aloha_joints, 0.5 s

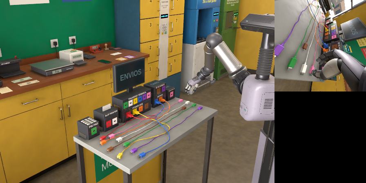R joints 146 14 -70 127 -85 63 16, 291 -452 942, 12 -27 -96, 95 30 4, 26, tips 12 20 104, 20 59 105, 5 59 105, -8 33 55. Torso joints 742. Base. Camera 725 1255 1617, -4 -93 -36, -100 4 -1
[2.542, 0.240, -1.229, 2.220, -1.487, 1.092, 0.283, 0.32, 0.012, 0.020, 0.104, 0.020, 0.059, 0.105, 0.005, 0.059, 0.105, -0.008, 0.033, 0.055, 0.742, 0.000, 0.000, 0.000]

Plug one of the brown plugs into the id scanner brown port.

[2.519, -0.002, -1.027, 2.402, -1.068, 0.824, 0.481, 0.33, 0.013, 0.020, 0.104, 0.020, 0.059, 0.105, 0.005, 0.059, 0.105, -0.008, 0.033, 0.055, 0.742, 0.000, 0.000, 0.000]
